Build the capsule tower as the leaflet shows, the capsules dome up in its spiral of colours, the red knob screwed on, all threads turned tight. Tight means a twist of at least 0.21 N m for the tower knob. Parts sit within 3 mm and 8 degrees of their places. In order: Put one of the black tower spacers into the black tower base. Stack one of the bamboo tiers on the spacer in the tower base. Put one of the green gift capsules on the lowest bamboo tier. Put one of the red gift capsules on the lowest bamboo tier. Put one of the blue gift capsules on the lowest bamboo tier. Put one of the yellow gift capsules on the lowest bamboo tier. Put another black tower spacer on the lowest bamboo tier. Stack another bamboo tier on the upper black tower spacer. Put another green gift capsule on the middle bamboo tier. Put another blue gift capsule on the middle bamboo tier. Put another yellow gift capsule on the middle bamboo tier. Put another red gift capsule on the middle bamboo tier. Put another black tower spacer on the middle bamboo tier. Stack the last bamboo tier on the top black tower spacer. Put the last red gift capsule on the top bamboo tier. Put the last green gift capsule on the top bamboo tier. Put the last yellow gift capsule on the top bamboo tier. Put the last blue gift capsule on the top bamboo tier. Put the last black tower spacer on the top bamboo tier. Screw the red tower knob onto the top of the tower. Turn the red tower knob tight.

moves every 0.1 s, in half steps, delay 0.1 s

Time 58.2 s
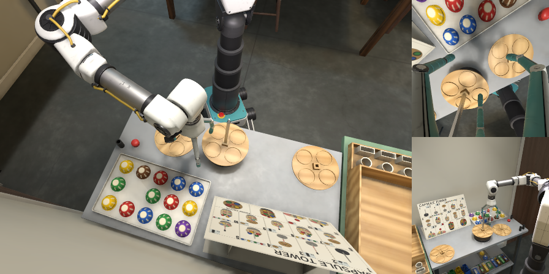C566 R485688330500600500482500598136t500426700i565537700m435537700e411601376

R414532417t500511500i490495500m510494500
R414532417498496501500t500511500i490494500m510494500
R416534417t500511500i490494500m510494500
R416534417t500511500i490494500m510494500
R417536418498498499500t500511500i490494500m510494500
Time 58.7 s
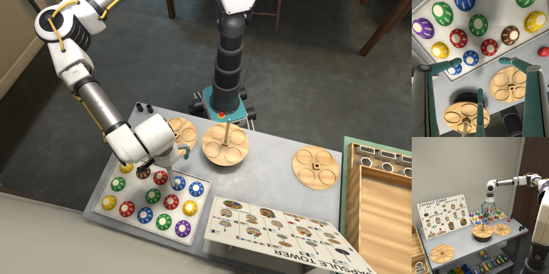C566 R464697309500600500480500598096t500446700i548527700m453527700e410603377

R420536423t500512500i490494500m510494500
R427538429t500512490i490494491m510494490
R442534442t500512479i489494481m511494480
R456532458t500511473i490494473m510495473
R476528476t500503500i496498499m503498499
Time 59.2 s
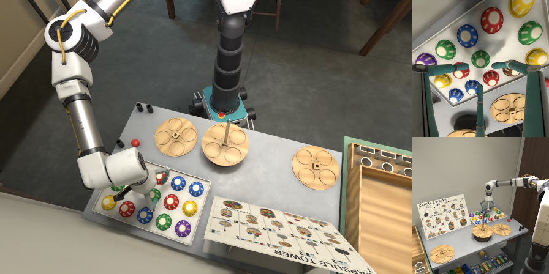C566 R450705295501600501479500598057t500464684i530517686m470517685e414606374

R489524488t500500497i501501497m499501497
R497516497t500501497i500500498m500500498
R500508500499498502500t500506490i493496491m507496491
R501502502t500500496i500500496m500500496
Rt500500499i500500499m500500499
